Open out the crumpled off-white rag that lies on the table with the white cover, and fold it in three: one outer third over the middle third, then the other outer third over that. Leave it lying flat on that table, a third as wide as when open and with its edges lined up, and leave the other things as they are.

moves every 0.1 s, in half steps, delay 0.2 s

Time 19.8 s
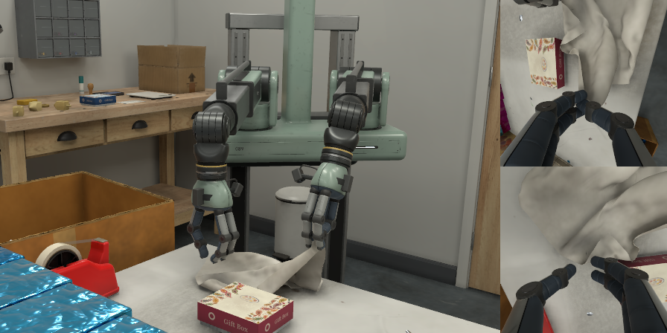C513 R484608528501600493578495438021t500480646i512518646m488518646e486546557 L534599517477591464553542574000t500499643i512497647m488500646e553543563

R486520620507528501500 L477570467476498502500
R486524608504528500500 L477574471475496500500
R488522591503526501500 L480566477477496499500
R490514560 L488544486
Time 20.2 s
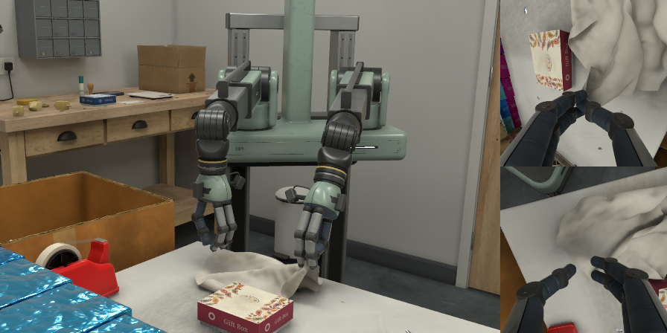C513 R483610547500600499569499428021t500480646i512518646m488518646e485548573 L531607510476585453551552568000t500499643i512497647m488500646e551553563

R495506532
L499506498
hold
hold
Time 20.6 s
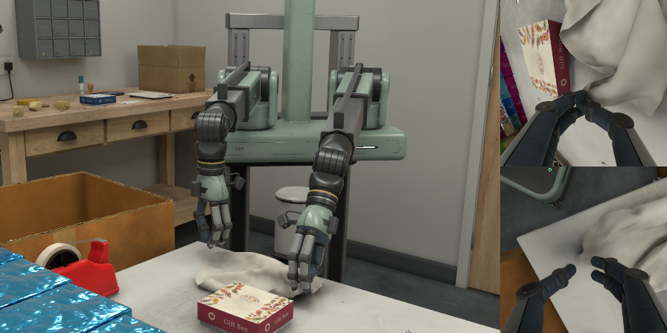C513 R481613559500600500561500421021t500480646i512518646m488518646e484550584 L528616507477580445550558564000t500499643i512497647m488500646e548563565

hold
hold
Lt500481487i500520488m500517489
Lt500502498i500500496m500498497
Lt500521502i500483499m500483500
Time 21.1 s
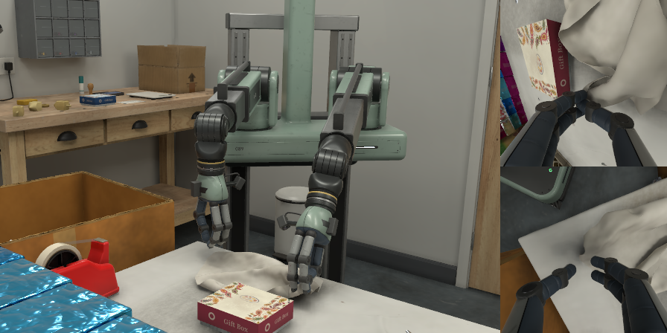C513 R481613559500600500561501421021t500480646i512518646m488518646e484550584 L528616507477580445550558564000t500499643i512497647m488500646e548563565

Lt500525503i500481500m500481500
Lt500529505i500479501m500476502
Lt500514502i500489501m500486501
Lt500504501i500496501m500494501
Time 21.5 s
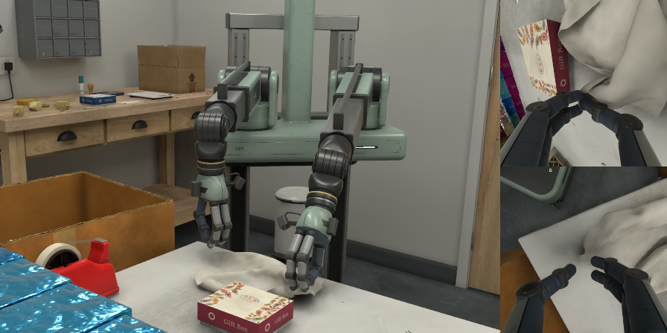C513 R481613559500600500561501421021t500480646i512518646m488518646e484550584 L528616507477580445550558564009t500513644i512486646m488489645e548563565

Lt500498500i500501500
Lm500501500
Lm500501500
hold
hold
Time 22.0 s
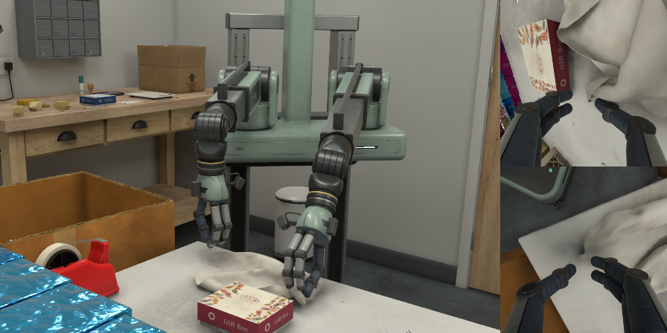C513 R481613559500600500561501421021t500480646i512518646m488518646e484550584 L528616507477580445550558564031t500524646i512477647m488476647e548563565

L504482507504504495500t500499500m500501500
L507466517510510490500t500491497i500506498m500506498
L512450530517516481500t500496500i500504500m500504500
L517446539521522475500t500491497i500507498m500507498
L518458545521528472500t500501501i500501501m500501501
L517472548522530470500t500493498i500505499m500505499
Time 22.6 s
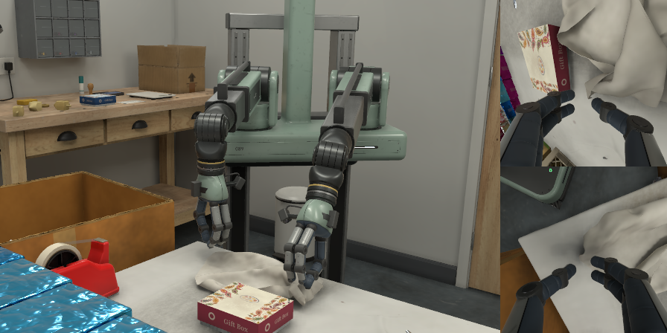C513 R481613559500600500561501421021t500480646i512518646m488518646e484550584 L529612509478583449555553564022t500519644i512480646m488480646e548558564

L518488549519532469500t500504502i500498501m500498501
L518494549519532469500
L516500550519534469500
L515504549519534469500
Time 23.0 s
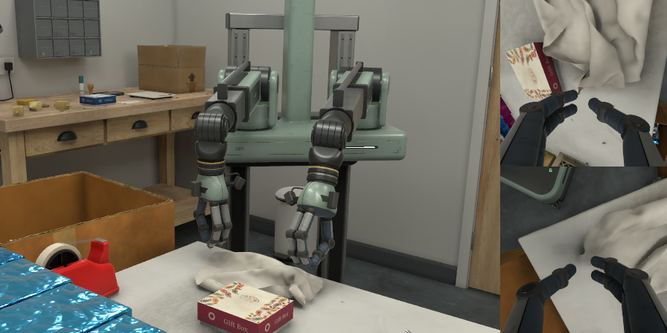C513 R481613559500600500561501421021t500480646i512518646m488518646e484550584 L532607516486591462572536559015t500515644i512484646m488484646e546550564

L514514547520534471500
L513526548519534472500
L511530542517530477500
L508528535514526481500
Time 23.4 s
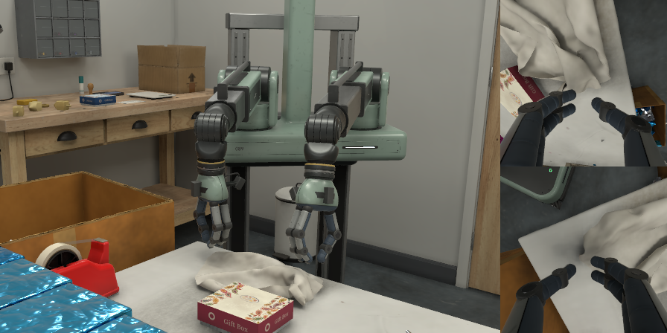C513 R481613559500600500561501421021t500480646i512518646m488518646e484550584 L534608525496596473587517547022t500520646i512481646m488481646e544548565

L505520522
L502510512
hold
hold
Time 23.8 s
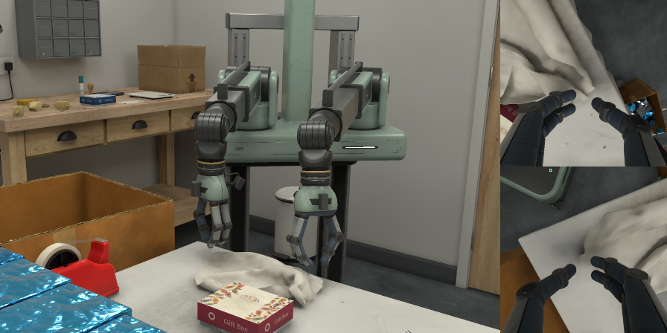C513 R481613559500600500561501421021t500480646i512518646m488518646e484550584 L536613531503598481594503534022t500520646i512481646m488481646e541551566

hold
R500500500 L501500502500508500500
R503502501500496500500 L501502502502518499500
R504504500500494500500 L502504504504530498500
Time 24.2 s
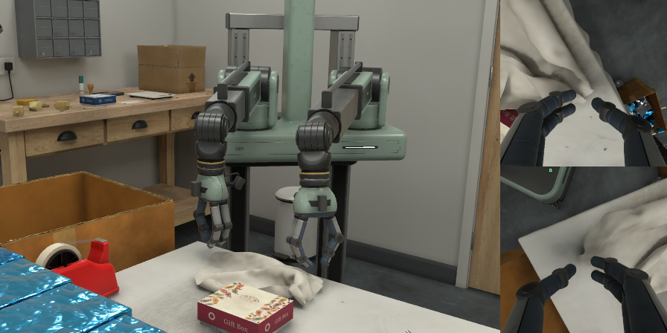C513 R481613559500600500561501421021t500480646i512518646m488518646e484550584 L536613531504598482594502533022t500520646i512481646m488481646e541551566

R506506499500490500500 L503504505504540498500
R506508499500490500500 L505504504504546500500
R506508499500488500500 L505506504504548500500
R507508501500488500500 L503506505504550500500
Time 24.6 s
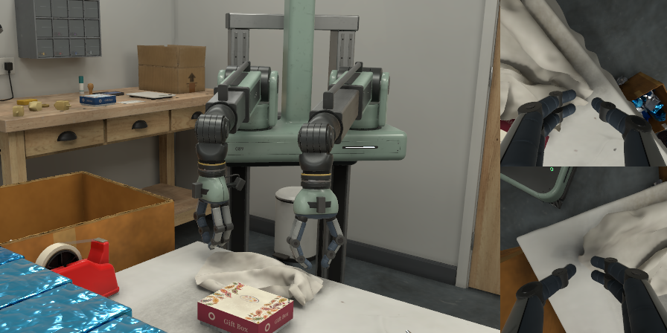C513 R482614559500600501563501423021t500480646i512518646m488518646e485551584 L536614532502599483599501517022t500520646i512481646m488481646e542552566

R507510501500488500500 L503508505504550500500
R504518500 L503516505504548498500
R504526500500494500500 L502526504504544498500
R502530499 L501530502502538499500
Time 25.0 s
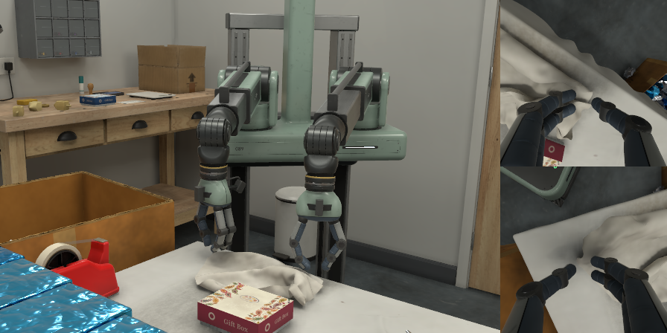C513 R482616559500600501568501427021t500480646i512518646m488518646e485552584 L537616533498599486599501489022t500520646i512481646m488481646e544553566

R503528501 L500528500502530499500
R500522500 L502522499502522499500
R501516502 L500516500500514500500
L501510502500508500500
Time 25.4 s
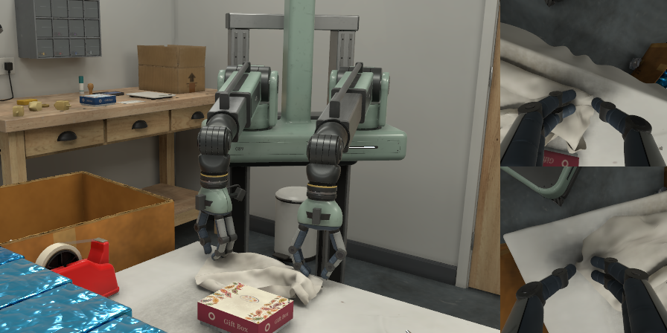C513 R483621559500600501570501428021t500480646i512518646m488518646e486556583 L537620533496599488595500469022t500520646i512481646m488481646e545556565

L501504502
hold
hold
hold
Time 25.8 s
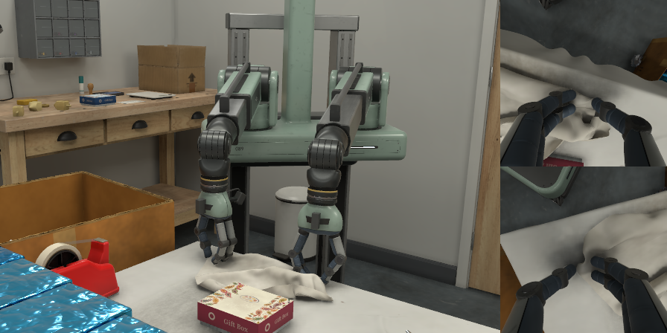C513 R483623559500600501570501428021t500480646i512518646m488518646e486558583 L537622533495599488594500465022t500520646i512481646m488481646e546558564

Ri500501500
R500500500
R500502500 L500502500
L500504500
R500504500 L500508500
Ri500501501m500501501 L500508500
Rt500499500 L502508499
Li500499501
R500504500500500500500m500502501
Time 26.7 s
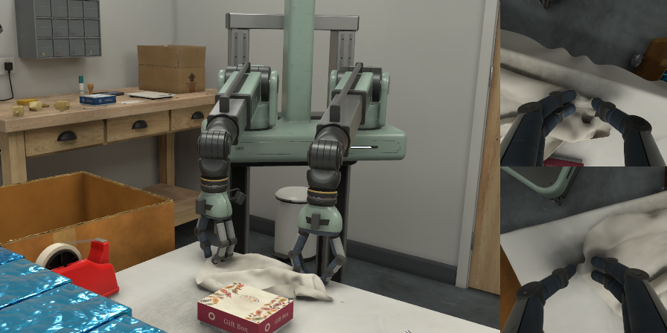C513 R483623559500600500570500428021t500480646i512519646m488518646e486558583 L537623533495599488594500465022t500520646i512482646m488481646e546559564

Li500499502
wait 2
Rt500505500i500496500m500496500 Lt500495500i500503501m500504500
Rm500495500 Li500504501
R500506500t500505500i500495500 L502506499t500495500m500505500
Rt500505500i500495500m500495500 Lt500495500i500504501m500505500
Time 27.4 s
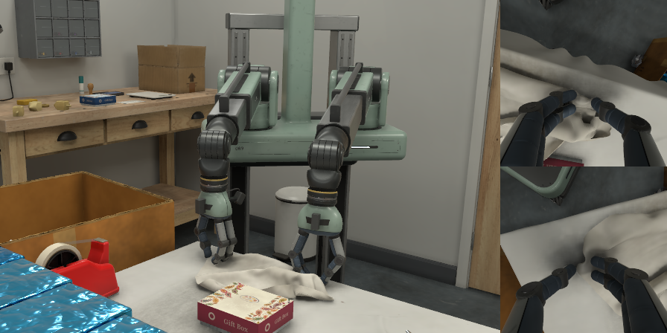C513 R483623559500600500570500428019t500482646i512518646m488517647e485558584 L536623533495599488594501465019t500518646i512482646m488482646e546559564

Rt500505500m500495500 Lt500495500i500504500m500505500
Rt500505500i500496500 Lt500495500i500505500m500505500
R502504499t500505500i500495500m500495500 Lt500495500m500505500
Rt500505500m500495500 Lt500495500i500504501m500505500
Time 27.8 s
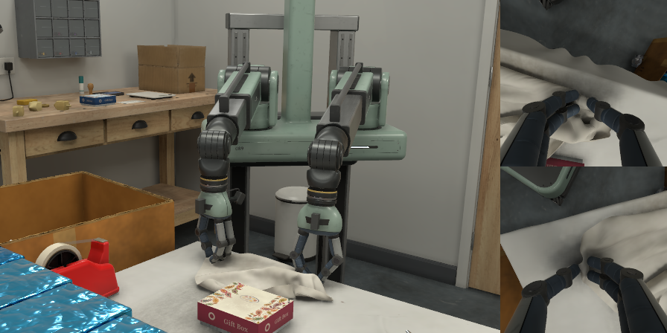C513 R483623559500600500570500428008t500487646i512513646m488511646e485558583 L536623533495599488594501465008t500512646i512486646m488488647e546559564

Rt500505500i500495500 Lt500495500i500504501m500505500
R502506499t500505500i500495500m500495500 Lt500495500i500504501m500505500
Rt500505500i500495500m500495500 Lt500495500i500504500m500505500
Rt500505500i500495500m500495500 Lt500495499i500505500m500506499
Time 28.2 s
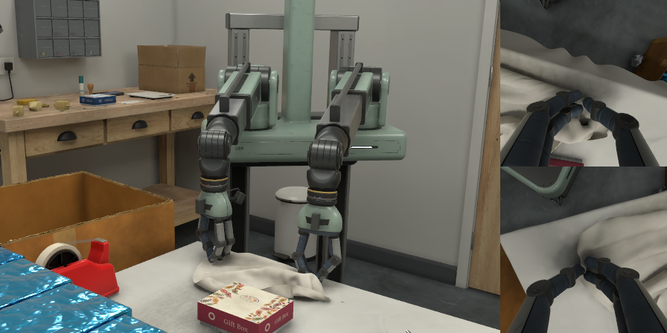C513 R483623559500600500570500428000t500491646i512509647m488507647e486558583 L536623533495599488594500465000t500507646i512490646m488493647e546559564

R501506497t500506499i500494499m500494499 Lt500495499i500505500m500507499
R502506499t500502499i500493499 Li500505500m500503498
Rt500506497i500496498m500495498 Lt500498499i500505500
Rt500509496i500494497m500493497 Lt500495498i500502499m500506498
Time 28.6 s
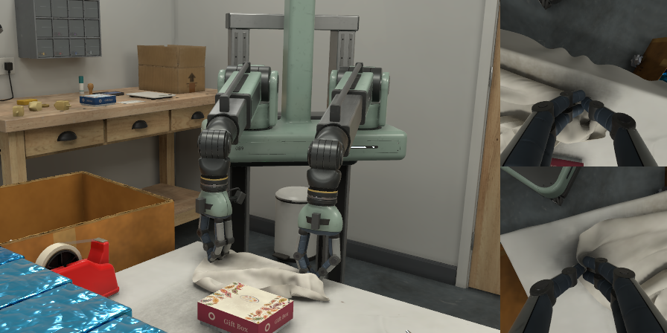C513 R483622559500600500570500428000t500492647i512507648m488505648e486558583 L537622533495599488594500465000t500505646i512495647m488494648e546559564

R500506500i500494497 Lt500492496i500504498m500509497
R500504500
hold
hold
R500506500
hold
hold
L500508500
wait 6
R500496500t500512495i500492496m500491496 L500498500t500490496i500505498m500509496
R500486500t500522489i500484492m500483492 L500488500t500480489i500513493m500517491
R500476500t500532479i500476486m500475485 L500478500t500471480i500521487m500525485
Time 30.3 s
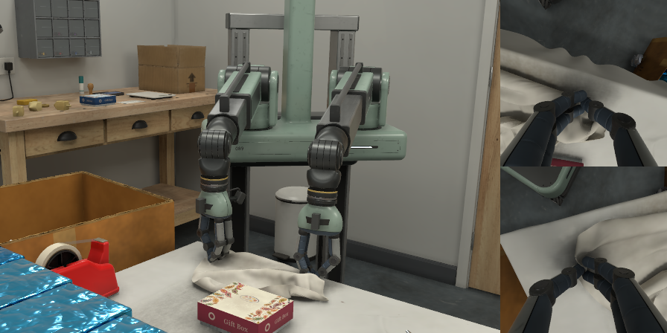C513 R483622559500600500570500428000t500493646i512506647m488505648e486558584 L537623533496599488594500465000t500504646i512497646m488495648e546559564

R500468500t500534476i500473484m500472483 L500468500t500470477i500524485m500524485
R500466500 L501466502t500472479
R502468499 L500468500
R502476499 L502478499t500480485i500516490m500515490
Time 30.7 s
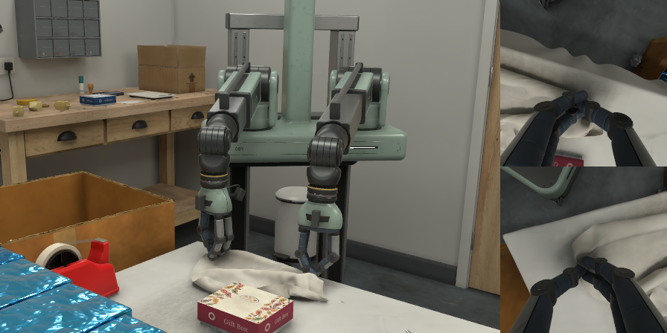C513 R483620559500600500570500428000t500495646i512506647m488504647e486555584 L537620533496599488594500465000t500497642i512499644m488503644e545557564

Lt500482486i500515491m500514491
Lt500482486i500516491m500515491
Lt500516507i500491505m500488505
L501498502i500491505m500488505
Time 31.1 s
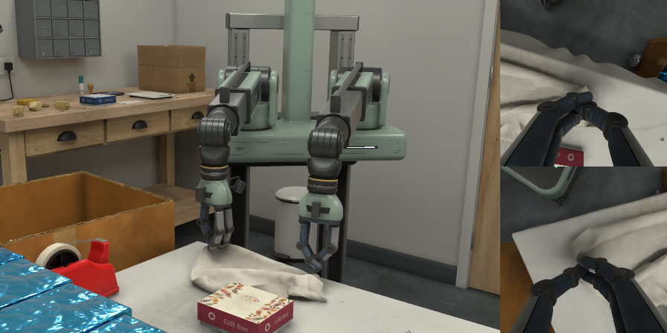C513 R483616559500600500570500428000t500495645i512506647m488503647e486552584 L537616533496599488594500465000t500490639i512505642m488508641e546553564

hold
hold
Li500493503
L500498500m500490504
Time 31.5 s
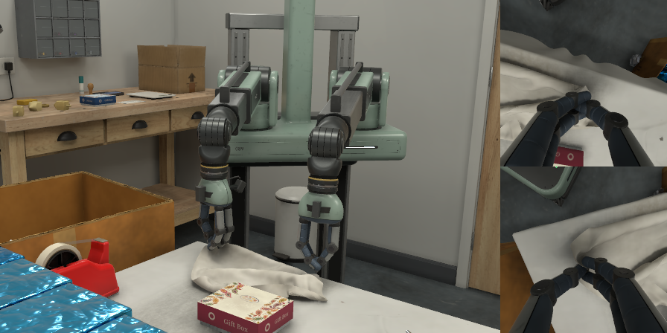C513 R483616559500600500570500428000t500495645i512506647m488503647e486552583 L537616533496599488594500465000t500493639i512503644m488505643e546553564

Lt500513505i500492503
hold
Lt500514505
Li500491504
Lm500489505
Lt500514506i500490504
Lm500488505
hold
Lt500514506i500489505
Lm500487505
Lt500515505i500488505
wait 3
Lt500514506m500486506
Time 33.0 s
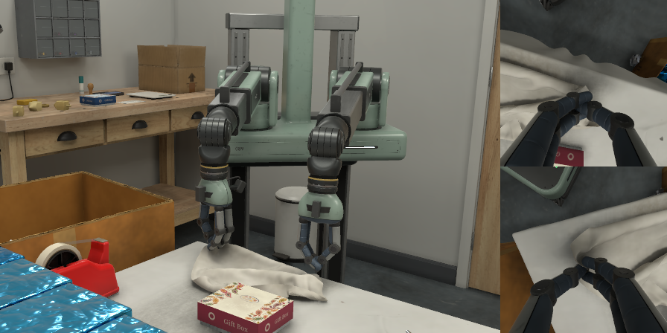C513 R483616559500600500570500428000t500495645i512506647m488503647e486552583 L537616533496599488594500465000t500496638i512505643m488506642e546553564

Lt500514505i500487506
hold
Lt500515505m500486506
Lt500514505i500487506m500486506
Lm500486506
Lt500513504i500487506m500486506
hold
Lm500486506
Lt500512504i500487506m500486506
R499488503 L498488501
R498468505 L496468502500502500500m500486507
R496442509500498500500 L495442503499504498500
R495418512 L493416504499506498500
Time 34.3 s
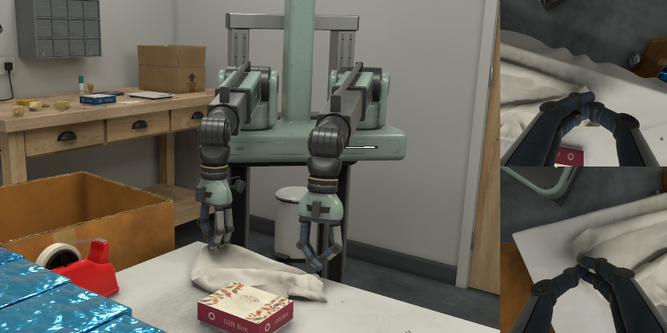C513 R483615559500600500570500428000t500495645i512506647m488503647e486552584 L537616533496599488594500465000t500498636i512508641m488509641e546553564

R493402517500496500500 L489400506
R493394520498496501500 L486392508500506500500
R490390524498496501500 L483392511500506500500
R488390527496494502500 L480392513500506500500t500511504
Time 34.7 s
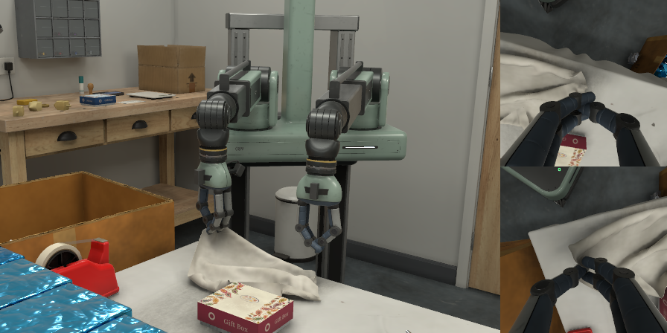C513 R482605560500600500570500429000t500495645i512506647m488503647e485543585 L535605533496599488593499462000t500498636i512508641m488509641e544544565

R485392531496494502500 L477392517500506500500
R484394534496494502500 L476392518
R485394535497494504500 L474392519498504501500
R485394535496494505500 L474394519498504501500
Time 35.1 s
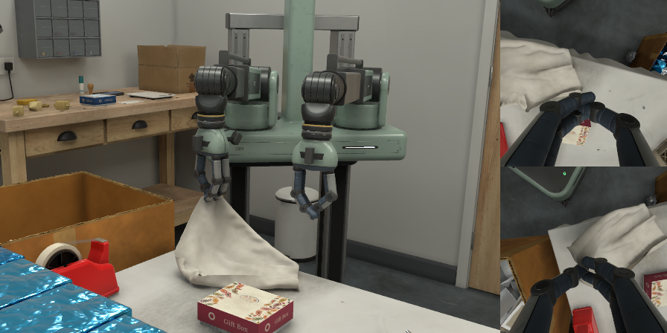C513 R480588564499600498572499431000t500495645i512506647m488503647e484529590 L532588535496599488591499460000t500499636i512508641m488509641e542529567

R484394538496494505500 L475394521496504502500
R484396541494496506500 L477396524496504502500t500525509i500484507m500484507
R485404543494496506500 L478402526495502503500t500565508i500486506m500485506
R487416539494498506500 L479416525t500572506
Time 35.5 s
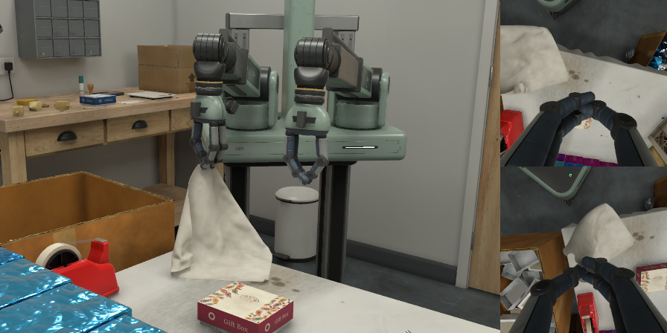C513 R477571570497600496575499434000t500495645i512506647m488503647e483516597 L528571538495599487590499457000t500499636i512508642m488509641e539515570

R490436533 L484436520496500502500
R494460519496500502500 L491460512t500513498i500504497m500503497
Lt500477500i500517490m500517490
Lt500462500i500524486m500523486
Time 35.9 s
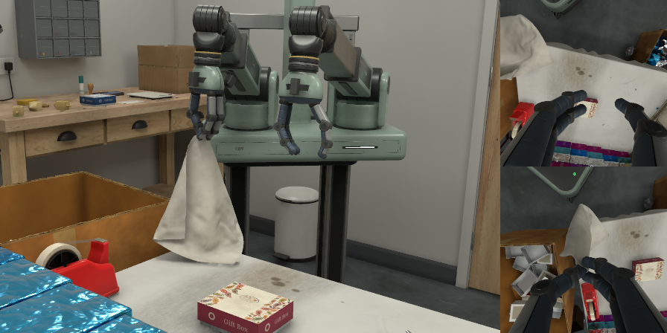C513 R475557576495600492576499435000t500495645i512506647m488503647e482505604 L525557542494599485590499457050t500563645i512495647m488496647e536503574

Lt500469499i500517489
Lt500512498i500485508m500485508
Lt500514499
Lt500501499i500481511m500481511
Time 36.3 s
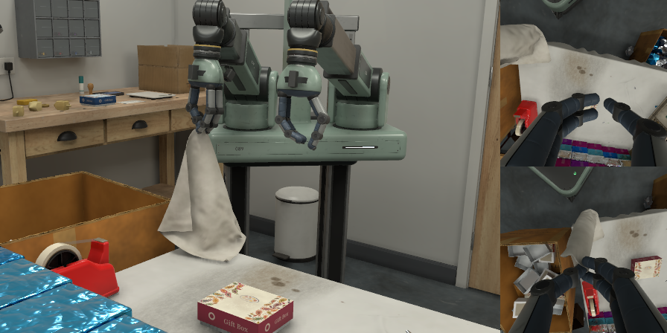C513 R475555577494599491576499435000t500495645i512506647m488503647e482503605 L524555542493599484590499457002t500534645i512515635m488515635e536501575

Lt500498500
Li500498501
Lt500496500
R501498502 Lt500496500
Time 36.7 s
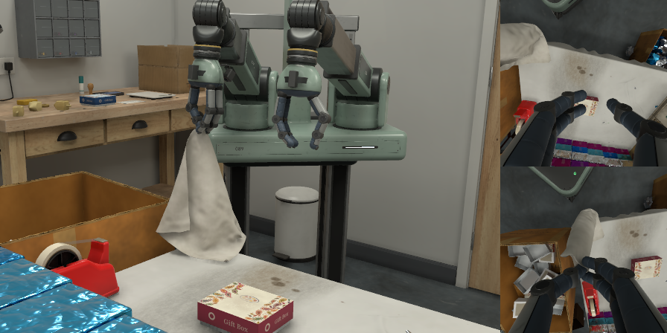C513 R475555577494599491576499435000t500495645i512506647m488503647e482503605 L524555542493599484590499457028t500541645i512496647m488496647e536501575

Lt500495501m500501500
Lt500495501
Lt500495500
Lt500495500
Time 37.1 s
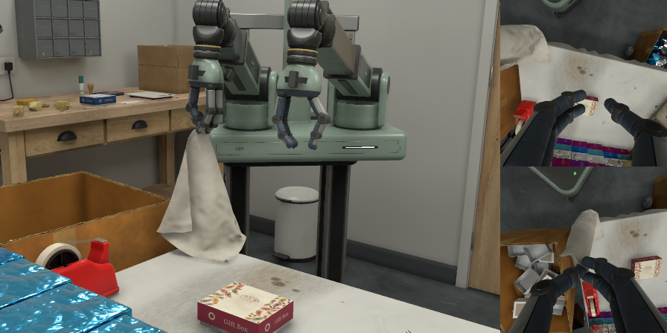C513 R475555577494599491576499435000t500495645i512506647m488503647e482503605 L524555542493599484590499457026t500539645i512496647m488496647e536501575

Lt500495500
Lt500495500
Lt500495500
Lt500494500
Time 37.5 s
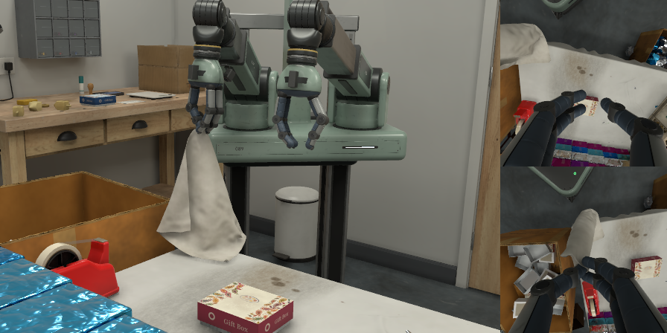C513 R475555577494599491576499435000t500495645i512506647m488503647e482503605 L524555542493599484590499457020t500533646i512496647m488496647e536501575

Lt500494500
Lt500494500
Lt500494500
Lt500494500
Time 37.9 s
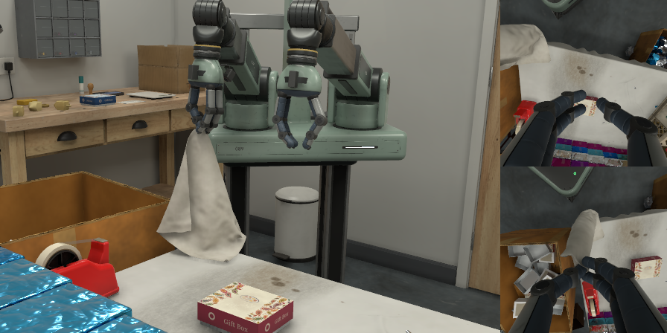C513 R475555577494599491576499435000t500495645i512506647m488503647e482503605 L524555542493599484590499457013t500526646i512496647m488496647e536501575

Lt500494500
Lt500494500
Lt500493500i500498500m500497500
R502496499500506500500 L503500501t500507500i500481500m500480500
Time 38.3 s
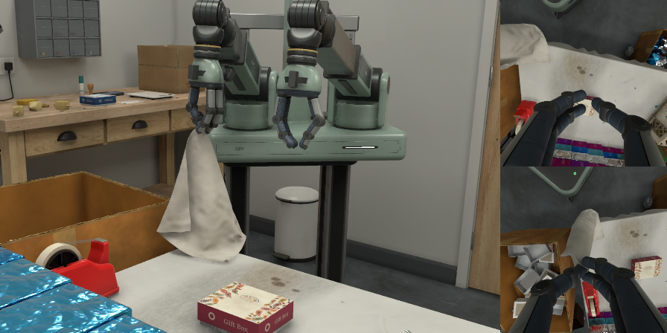C513 R475555577494599491576499435000t500495645i512506647m488503647e482503605 L524555542493599484590499457006t500519646i512496647m488496647e536501575

R504494495500514500500 L505504497501498502500t500516500i500476500m500473500
R510492492499526498500 L509508495502494504500i500478500
R512490489498536496500 L514512492504490503500
R514488488495544496500 L516516491504488503500
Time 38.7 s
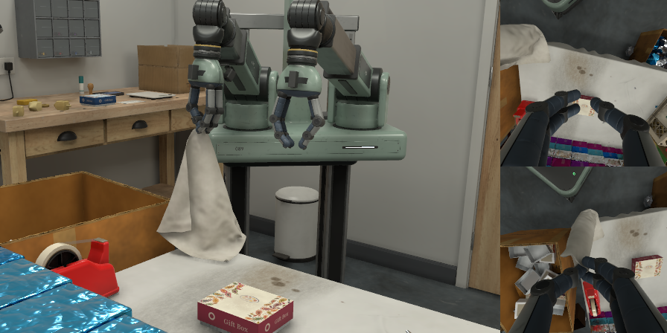C513 R475554577494599492574499433000t500495645i512506647m488503647e482503605 L524555542493599484590499457022t500522646i512483647m488483647e536501575

R516486487495550496500 L517516489505488502500
R516486487495552496500 L517518489504488503500
R516484487498552496500 L517516489504488503500
R516484487498550496500 L517518489504488503500
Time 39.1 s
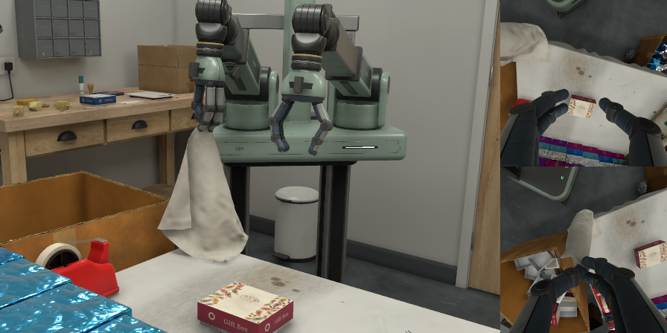C513 R477553575494599491558496418000t500495645i512506647m488503647e484502603 L526558541493599486592501462044t500531646i512470647m488469647e538503573

R515484485497550495500 L517518489505488502500
R516486484497552495500 L517518489504486503500
R516486484497552495500 L518520490504486503500
R515488485497552495500 L518520490502486504500
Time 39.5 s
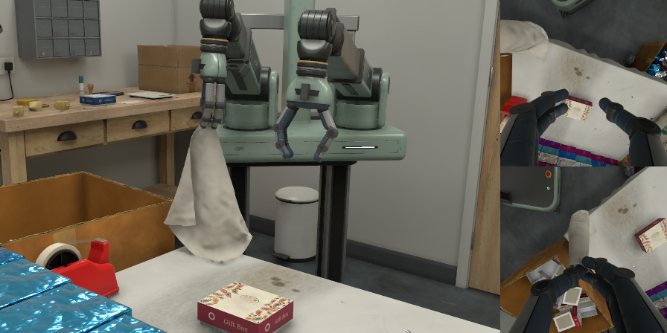C513 R479551573494599492532494406000t500496645i512506647m488502646e486500601 L529561539492599488595503468045t500531646i512470647m488469647e540506570

R513488486495552496500 L518522490501488502500
R513488486495552496500 L517524489499488503500
R512488484496552497500 L517524489499488503500
R514488483498550496500 L518524490499488503500
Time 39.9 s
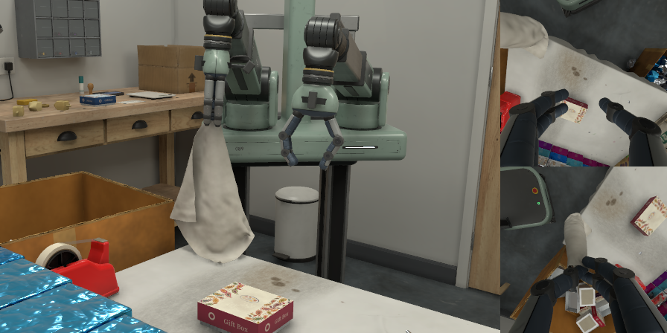C513 R481549570494599492504492400000t500496645i512506647m488502646e487498598 L531564537492599489597505476045t500531646i512470647m488469647e543509568

R514488483497550495500 L518524490499488503500
R515488485497550495500 L518524490499488503500
R513488486497552495500 L517524489499486503500
R512490484497552495500 L515524490499486503500
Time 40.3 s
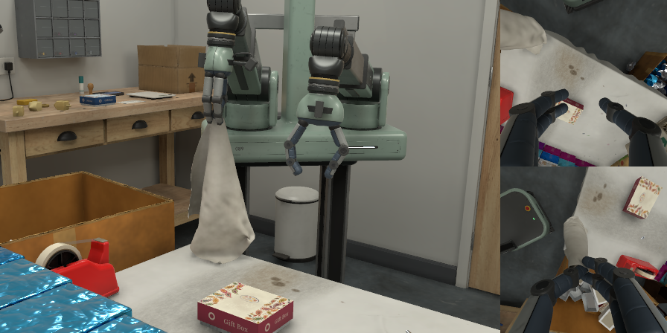C513 R483547568494599492476490403000t500496645i512506647m488502646e489497596 L534568536491599488598506482045t500531646i512470647m488469647e545512567

R510492485495552496500 L513524491499486503500
R508494486495552496500 L512522493501486502500
R508494489496552497500 L512522493501484502500
R508494489498552496500 L512522493501484502500
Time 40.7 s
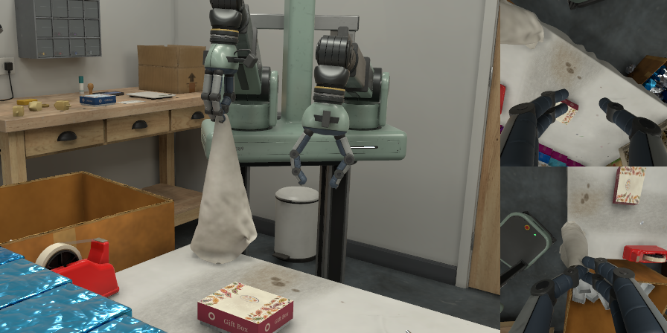C513 R485546565495599492449490415000t500496645i512506647m488502646e490495593 L536573534491599487599508489045t500531646i512470647m488469647e548516566

R508494489498552496500 L512522493501484502500
R508496489497550495500 L511522494502484504500
R508496489497550495500t500531478 L511522494502484504500
R508496489497552495500 L511522494502484504500
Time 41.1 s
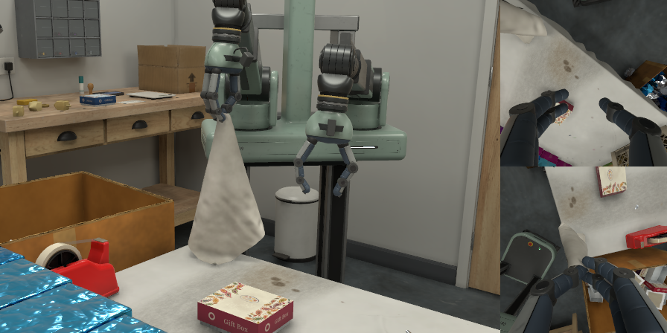C513 R486545563494599492427490433000t500496645i512506647m488502646e491495591 L538576533491599487600509498045t500531646i512470647m488469647e549519565

R508494489497552495500 L511522494501484502500
R508494489495552496500 L511524494501486502500
R506496490495552496500 L509524495502486504500
R504496491496552497500 L509522495503486505500
